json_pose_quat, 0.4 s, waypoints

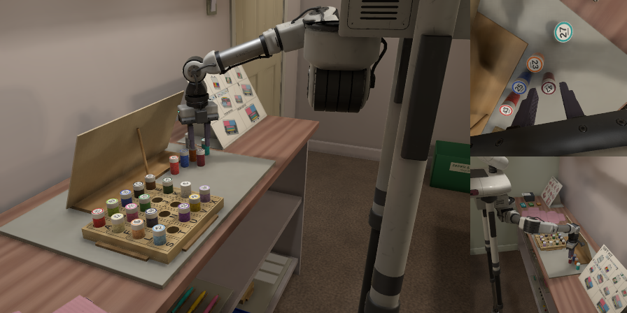R 649 -274 85, -1 -1 -100, -78 -63 1, 36. Base. Camera 188 767 525, 29 -87 -39, -95 -31 -1
{"arm": {"position": [0.649, -0.274, 0.085], "rotation": [0.005, 0.902, -0.432, -0.002], "gripper": 0.036}, "base": [0.000, 0.000, 0.000]}

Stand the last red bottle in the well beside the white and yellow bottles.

{"arm": {"position": [0.649, -0.273, 0.060], "gripper": 0.020}}
